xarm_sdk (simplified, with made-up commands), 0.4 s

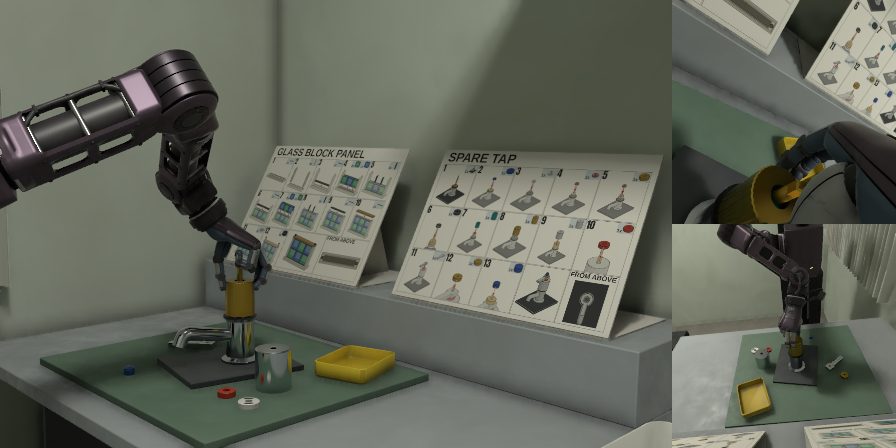R 556 -87 954, -1 0 -100, 91 -41 0, 40, tips 15 13 105, 20 66 105, 5 65 105, -8 34 49, -18 33 44. Camera -186 -1143 1202, 67 74 -11, 74 -67 1
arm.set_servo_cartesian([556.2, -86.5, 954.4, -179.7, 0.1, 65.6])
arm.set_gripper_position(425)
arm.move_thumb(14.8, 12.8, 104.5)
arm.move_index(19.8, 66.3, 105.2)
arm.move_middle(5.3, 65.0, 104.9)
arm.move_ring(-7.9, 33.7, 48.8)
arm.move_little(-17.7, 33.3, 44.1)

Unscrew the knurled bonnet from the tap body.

arm.set_servo_cartesian([556.7, -85.2, 954.8, -179.8, -0.2, 110.1])
arm.set_gripper_position(268)
arm.move_thumb(16.2, 51.0, 90.7)
arm.move_index(18.1, 44.2, 100.1)
arm.move_middle(5.0, 44.7, 97.8)
arm.move_ring(-8.9, 35.2, 47.5)
arm.move_little(-17.6, 34.1, 43.5)
